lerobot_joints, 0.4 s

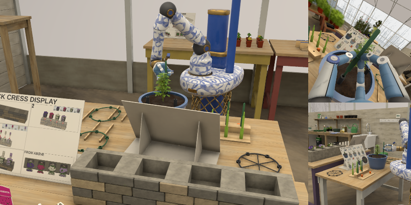R joints 26 41 -15 137 96 100 -87, 458 -14 263, 69 72 1, 72 -69 2, 10, tips 0 -18 147, 8 7 144, -7 8 144. Torso joints 483. Base. Camera 1803 856 769, -76 -53 -39, -57 82 0
{"j1.pos": 26.5, "j2.pos": 40.6, "j3.pos": -15.4, "j4.pos": 137.3, "j5.pos": 96.2, "j6.pos": 100.2, "j7.pos": -87.0, "grip.pos": 7, "thumb_x.pos": 0.0, "thumb_y.pos": -18.2, "thumb_z.pos": 147.3, "index_x.pos": 8.5, "index_y.pos": 6.7, "index_z.pos": 144.3, "middle_x.pos": -6.9, "middle_y.pos": 8.1, "middle_z.pos": 143.9, "t1.pos": 483.2, "forward.pos": 0.0, "left.pos": 0.0, "turn_left.pos": 0.0}

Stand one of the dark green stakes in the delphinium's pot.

{"j1.pos": 26.6, "j2.pos": 41.7, "j3.pos": -15.2, "j4.pos": 136.9, "j5.pos": 96.3, "j6.pos": 100.4, "j7.pos": -87.9, "grip.pos": 0, "thumb_x.pos": 0.0, "thumb_y.pos": -11.8, "thumb_z.pos": 144.4, "index_x.pos": 9.2, "index_y.pos": 4.5, "index_z.pos": 144.1, "middle_x.pos": -6.8, "middle_y.pos": 4.2, "middle_z.pos": 143.3, "t1.pos": 483.2, "forward.pos": 0.0, "left.pos": 0.0, "turn_left.pos": 0.0}
